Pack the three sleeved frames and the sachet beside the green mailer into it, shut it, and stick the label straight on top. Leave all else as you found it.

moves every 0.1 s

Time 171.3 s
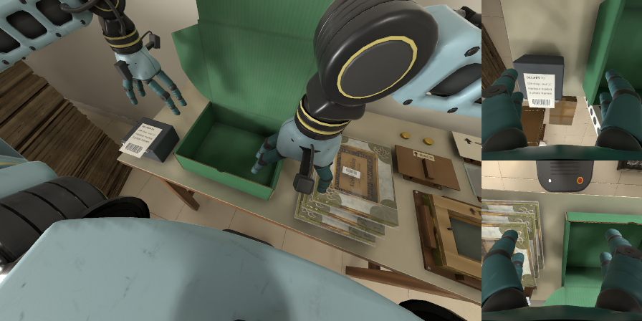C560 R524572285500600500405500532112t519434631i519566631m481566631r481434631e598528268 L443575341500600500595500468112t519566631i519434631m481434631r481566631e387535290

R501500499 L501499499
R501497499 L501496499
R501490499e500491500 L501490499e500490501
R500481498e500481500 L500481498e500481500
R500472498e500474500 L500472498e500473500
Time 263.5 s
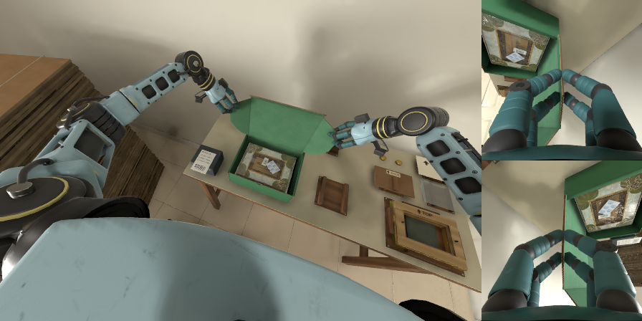C560 R585614338466582546423504436000t519496631i519509630m481509631r481496631e616575238 L493614377557582508492496600000t519506631i519493631m481493631r481506630e414571312

R485500489495522508500 L503500482491478498500
R484500490495522508500 L504500482490479497500i500523486r500479488
R484500492495521508500 L506501482490479497500
R484500493495521509500e501500497 L507501483490479497500
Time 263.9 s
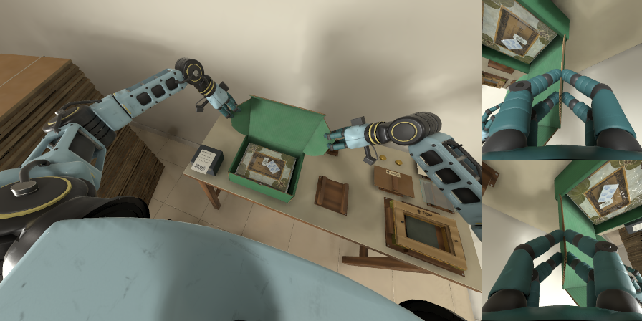C560 R580614336471582550409493458000t519497630i519510630m481509631r481496631e617576235 L494614371556582513467507594000t519506631i519493631m481493631r481506630e409571310

R483500494495520510500 L509501484490479496500
R482500495496520510500 L509501485490479495500
R482501497497520511500 L511501485490479494500
R481501498497520511500 L512502486490480494500
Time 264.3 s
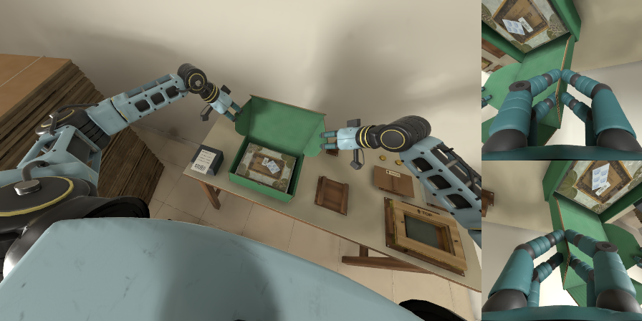C560 R574614334474580553404480482000t519497630i519510631m481509631r481496630e617576234 L497614366556581519445520581000t519505630i519492631m481492631r481505630e407571308

R481501499498520511500t500514492i500475485m500474484r500523486 L512502487491480493500i500525485m500526485
R481501500499520511500 L513502488491480492500
R481501502500520511500 L514502489492480492500
R481501503501520511500 L515502490493480491500t500485492i500526484m500526484r500481489
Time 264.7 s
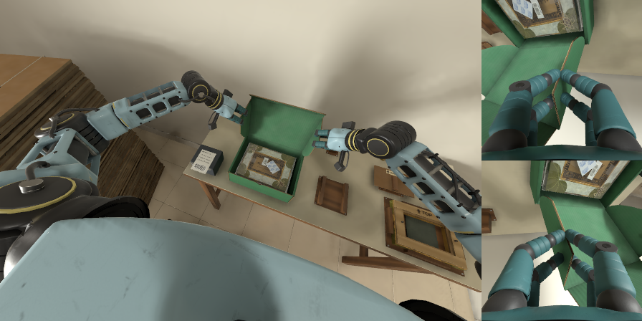C560 R569615335478577559405468506000t519497630i519511631m481510631r481497630e615579234 L501614363558578525430532563000t519505630i519492632m481492632r481505629e406572307

R482501504501519511500t500513493r500522487 L515502492494481491500
R487501503501513508500 L511502494495487493500
L506502497497493497500r500482491
Rr500520488
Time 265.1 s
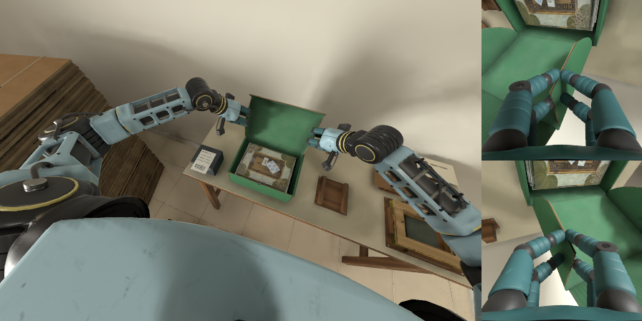C560 R566615336482575564410461520000t518497630i519511631m481510632r481497629e613583235 L505614361559575531423540550000t519505630i519491632m481491632r481504629e406574306

hold
hold
R493506487500497501500 L495507487500502499500t500486493i500528483r500483492
R488511475501496501500 L489513476500503498500
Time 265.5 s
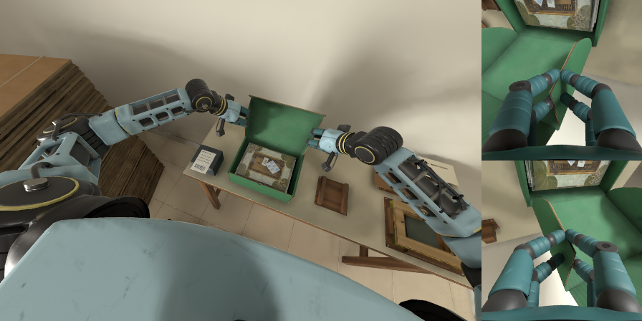C560 R565615334481574564410461519000t518497630i519511631m481510632r481497629e613583234 L504615359559574531424540551000t518505630i519491632m481491632r481504629e405574305

R485518465501496502500 L484519466500504498500
R484521462501495502500t500513494i500473483m500472484r500519491 L484523463499504498500i500528482m500528483r500485492
R484525463500495502500r500517492 L485526463499505499500r500486494
R484528465500495501500 L486529465499504499500
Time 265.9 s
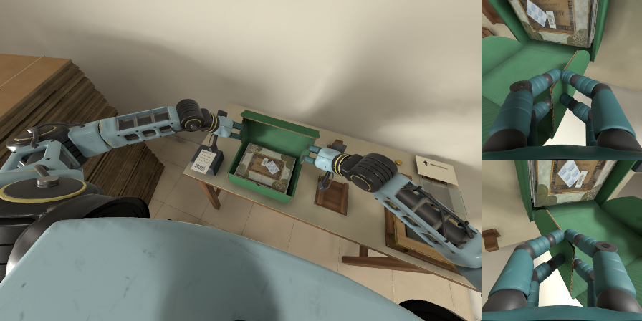C560 R561622322479571567410460514000t518496631i519511631m481511631r481498628e615583224 L498622348563571531427540555000t518505630i519492632m481491632r481503627e397573298

R485532468501497500500t501515492r500516493 L487533468500503499500i500528481r500487496
R485535470502497500500 L488536470501502499500
R487538474502498499500 L490538474503502499500t500487493i500523485r500486495e492503487
R488537478502498499500t500514493m500471483r500515494 L491537478503501499500i500522486m500528482r500487495
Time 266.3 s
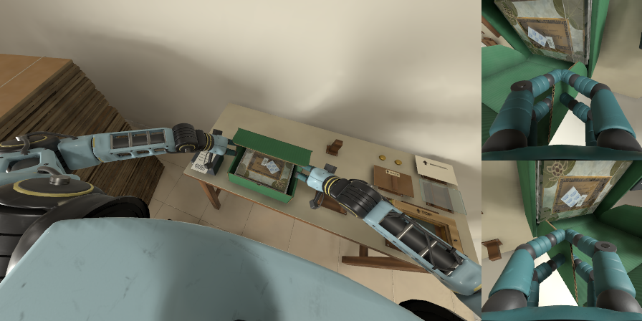C560 R557633314479568570409461511000t519498630i519510631m481511631r481498628e615585216 L495632339565569533429540557000t519504630i519495630m481491632r481504628e392573293

R492527486 L494527486502501500500m500527484r500481489
R495515493 L497516493
Rt499512493i500477487m500473485r500521488
Lr500482490
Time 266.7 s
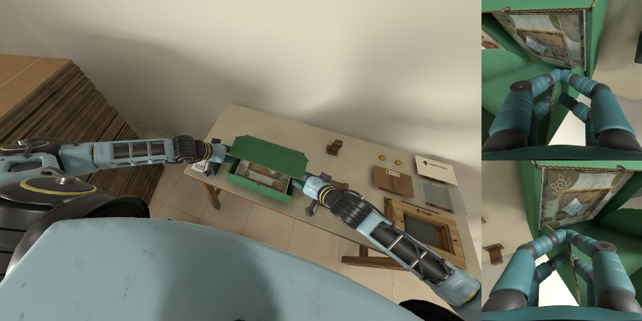C560 R555637310479567571409461510000t520500629i519509631m481511631r481498628e613587212 L493637336565568534429539558000t519504630i519494631m481491632r481503628e391574290

hold
Ri500477486 Lm500527485
Lt500494496i500515491m500518490r500490495
Lt500507500i500498498m500502497r500505501
Lt500517501i500486500m500490499r500516503
Lt500516502i500484501m500488500r500518504
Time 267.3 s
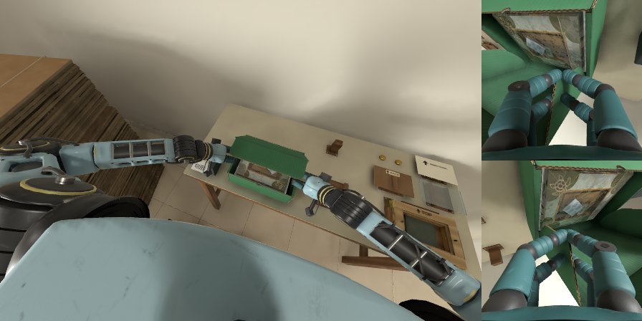C560 R555637310479567571409461510000t520501629i519509631m481511632r481498628e613587212 L493638336565568534429539558003t519511630i519491630m481489631r481508628e391574290

Li500486501m500488500r500517503
Li500494500m500494500r500512501
Li500498500m500499500r500504501
Lr500499500
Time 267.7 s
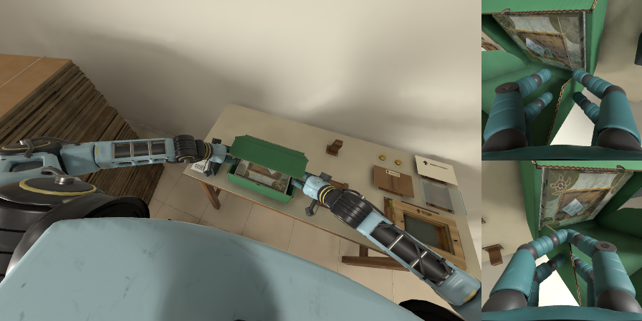C560 R555637310479567571409461510000t520501629i519510631m481511632r481498628e613587212 L494638336565569533429539558027t519521631i519479631m481479631r481525631e391574290

Lt500499500i500501500r500496500
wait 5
L499500500
L498500500
hold
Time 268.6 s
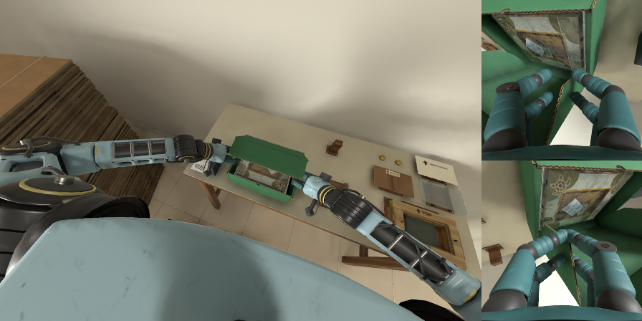C560 R555637310479567571409461510000t520502628i519510631m481511632r481498628e613587212 L493638336565569533429539558025t519520631i519479631m481479631r481521631e391574291

hold
hold
L490500491500501500500
L480500483501503500500
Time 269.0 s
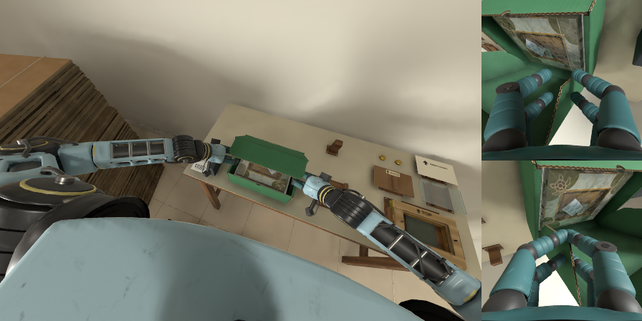C560 R555637310479567571409460510000t520502628i519510631m481511632r481498628e613587212 L492638335565569533429539559025t519520631i519479631m481479631r481521631e391574290

L472498486502509502500
L470496498504515505500
L471494510505519506500
L473494515505521507500
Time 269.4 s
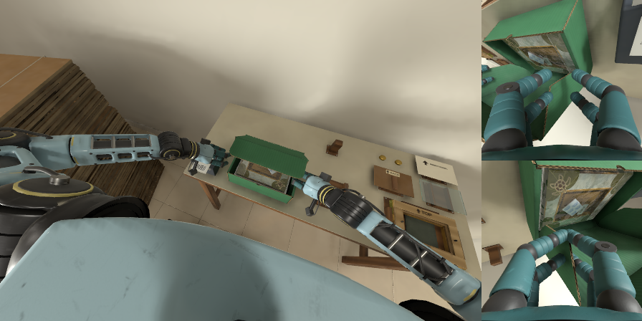C560 R555637310479567571409461510000t520502628i519510631m481511632r481498628e613587212 L482637334566571525438533571025t519520631i519479631m481479631r481521631e386564288

L478492517505522506500
L484491518505523506500
L492488520505523506500
L500487522505522506500
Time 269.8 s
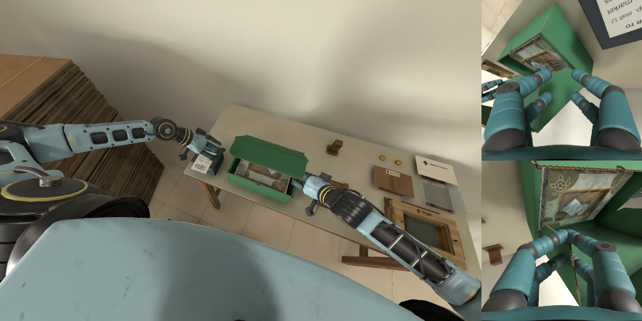C560 R555637310479567571409461510000t520502628i519510631m481511632r481498628e613587212 L477634341565575511457524587025t519520631i519479631m481479631r481521631e386562290

L507485525505522507500
L512484526505522507500
L515483527505522507500
L516483527505522507500
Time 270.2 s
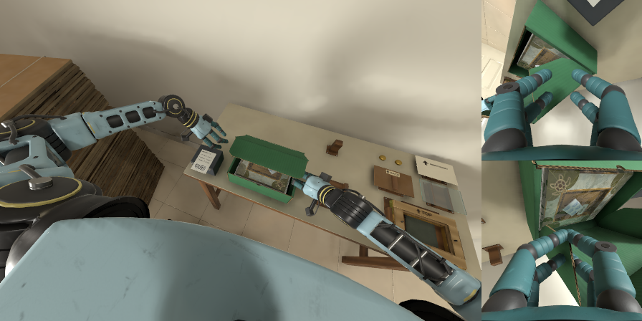C560 R555637310479567571409461510000t520502628i519510631m481511632r481498628e613587212 L481629349561580499481516597025t519520631i519479631m481479631r481521631e393567297

L517484528505521507500
Rt499510494 L519485527505521507500
L524487525506521506500
L530489523506521506500
